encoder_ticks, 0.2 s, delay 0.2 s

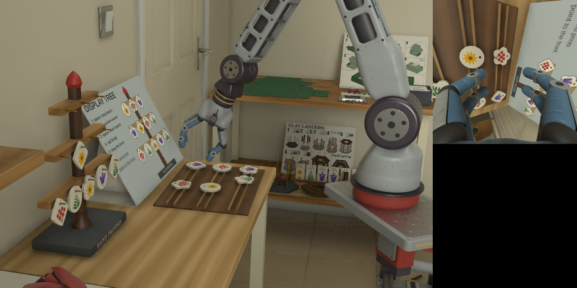R joints 42 18 132 16 4 -32, 671 -335 124, 34 -29 -89, 82 -37 43, 63, tips 18 -40 146, 18 39 146, -18 40 146, -18 -39 146. Torso joints 385. Base. Camera 1152 1109 614, -33 -89 -30, -94 34 2
2525,2258,3546,2228,2088,1685,63,18,-40,146,18,39,146,-18,40,146,-18,-39,146,385,0,0,2048

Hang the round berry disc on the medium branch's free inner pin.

2658,2337,3419,2087,2325,1686,63,18,-40,146,18,40,146,-18,39,146,-18,-40,146,385,0,0,2048
